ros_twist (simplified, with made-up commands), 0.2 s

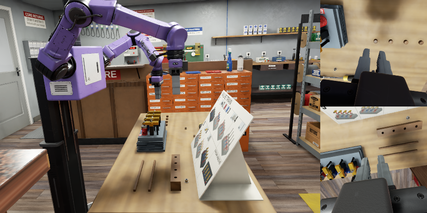R 581 -244 309, 0 0 -100, 8 -100 0, 18. L 434 185 196, 0 0 -100, 7 100 0, 17. Base. Camera 662 -1135 474, -16 96 -25, 99 15 -5

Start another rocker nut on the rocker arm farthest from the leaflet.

right_twist: {linear: {x: -0.002, y: 0.003, z: -0.002}, angular: {x: 0.00, y: 0.00, z: 0.00}}
right_gripper: {position: 0.018}
left_twist: {linear: {x: 0.000, y: 0.000, z: 0.000}, angular: {x: 0.00, y: 0.00, z: 0.00}}
left_gripper: {position: 0.017}
cmd_vel: {linear: {x: 0.000, y: 0.000}, angular: {z: 0.56}}
